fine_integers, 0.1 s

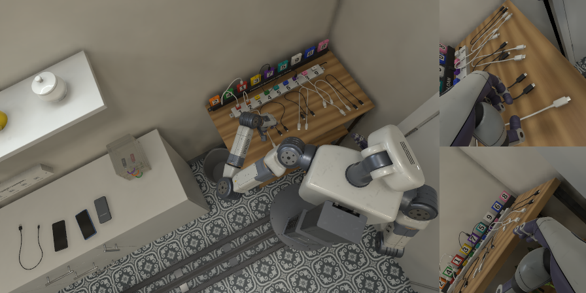R 346 -30 842, -3 100 2, 100 3 1, 96, tips 15 -12 123, 21 106 124, 4 106 125, -13 107 122, -28 104 102. L 246 379 894, -5 1 -100, -80 60 5, 10, tips 17 -29 106, 18 -65 108, 7 -43 75, -10 -40 66, -21 -39 59. Base. Camera -270 212 2256, 23 25 -94, 42 -90 -13
34595,-3046,84170,-11607,-12197,-12042,9600,1495,-1205,12306,2111,10567,12423,395,10634,12532,-1254,10671,12162,-2810,10439,10221,24648,37871,89443,13897,-27710,-568,1011,1722,-2895,10647,1779,-6463,10795,660,-4348,7467,-966,-3995,6612,-2138,-3882,5917,0,0,0

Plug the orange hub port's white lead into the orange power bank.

34609,-3024,84145,-11611,-12197,-12038,9600,1492,-1200,12307,2112,10562,12425,393,10631,12533,-1256,10666,12164,-2811,10436,10223,22697,35185,87101,11933,-26273,1466,1025,1714,-2902,10654,1776,-6448,10796,659,-4360,7471,-974,-4006,6551,-2120,-3883,5921,-1,-1,0
